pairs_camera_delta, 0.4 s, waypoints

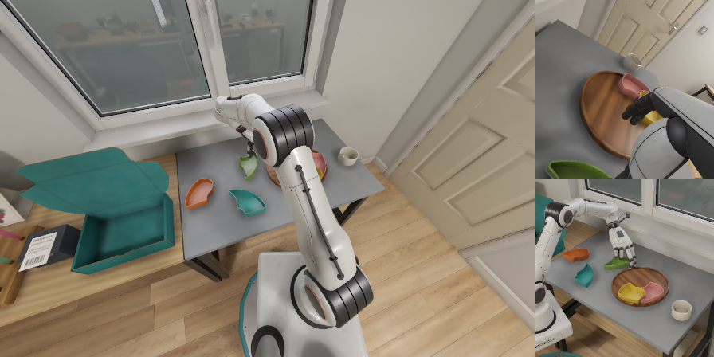R -18 -118 889, 1 61 79, 100 2 -3, 122, tips 21 -5 177, 34 138 178, 9 139 178, -14 57 94, -30 55 84. Base. Camera 727, 0 -60 -80

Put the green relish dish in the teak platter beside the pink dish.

position x=-85 y=+15 z=+11 rotation rx=+0.5 ry=+2.1 rz=+4.1 grip=-1 thumb thumb_x=+0 thumb_y=-1 thumb_z=+0 index index_x=+0 index_y=-1 index_z=+0 middle middle_x=+0 middle_y=+0 middle_z=+0 ring ring_x=+0 ring_y=+0 ring_z=+0 little little_x=+0 little_y=+0 little_z=+0
